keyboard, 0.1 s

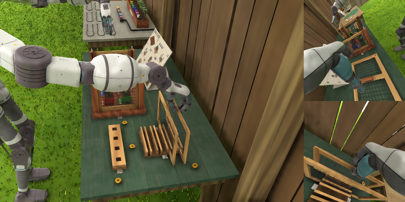R 148 733 979, 6 100 3, 98 -6 20, 3, tips 21 46 153, 34 68 154, 9 69 154. L -301 663 1808, 0 100 0, -36 0 93, 119, tips 22 14 152, 30 -130 154, 6 -130 154. Base. Camera 939, 2 58 82, 100 -3 0

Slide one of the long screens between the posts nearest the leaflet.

R> r12 w1 x2
